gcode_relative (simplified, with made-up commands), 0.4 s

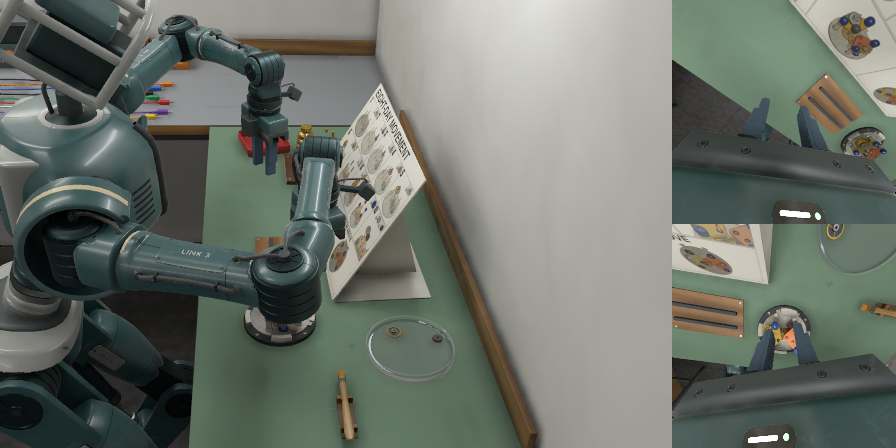R 415 -90 130, 0 0 -100, 32 -95 0, 27. L 362 235 147, 0 0 -100, 41 -91 0, 40. Base. Camera 202 -1179 935, 18 82 -55, 98 -19 5

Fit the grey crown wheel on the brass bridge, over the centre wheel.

T1 G91 G1 X76.9 Y-36.7 Z28.6 A0.3 B0.2 C-1.7 S27.2
